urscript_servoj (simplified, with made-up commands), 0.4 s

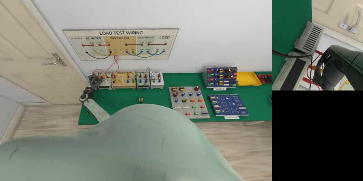R joints -64 21 57 -86 -49 17, 552 479 91, 88 -39 -25, 42 91 3, 0, tips 23 44 128, 25 67 131, 8 54 75, -13 52 67. Torso joints 722. Base. Head 15 61. Camera 93 17 884, 46 12 -88, 26 -97 0
servoj([-1.1167, 0.3649, 1.0006, -1.5049, -0.8610, 0.2976])
rq_move(255)
set_thumb([0.023, 0.044, 0.128])
set_index([0.025, 0.067, 0.131])
set_middle([0.008, 0.054, 0.075])
set_ring([-0.013, 0.052, 0.067])
set_torso([0.722])
set_base([0.000, 0.000, 0.0000])
set_head([0.2631, 1.0722])

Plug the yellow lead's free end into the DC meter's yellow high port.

servoj([-1.1305, 0.2915, 1.1571, -1.4341, -0.8822, 0.1922])
set_thumb([0.026, 0.065, 0.116])
set_index([0.029, 0.047, 0.116])
set_base([0.000, 0.000, 0.0002])
set_head([0.2653, 1.0722])
